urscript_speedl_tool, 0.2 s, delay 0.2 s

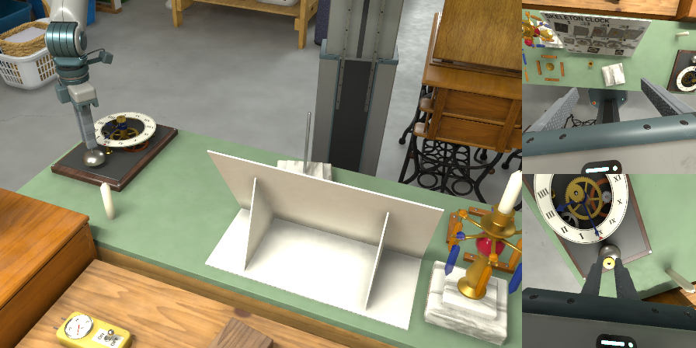R -415 689 1024, 0 100 0, 58 0 -82, 23. L 116 254 861, 0 100 0, -99 0 17, 128. Base. Camera 788, 1 61 79, 100 -1 0

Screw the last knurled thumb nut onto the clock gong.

speedl(in_tool([0.003, -0.001, 0.014, 0.00, 0.00, 0.00]), a=5) # right
rq_move(255) # right
speedl(in_tool([0.000, 0.000, 0.000, 0.00, 0.00, 0.00]), a=5) # left
rq_move(0) # left
set_base([0.000, 0.000, 0.00])
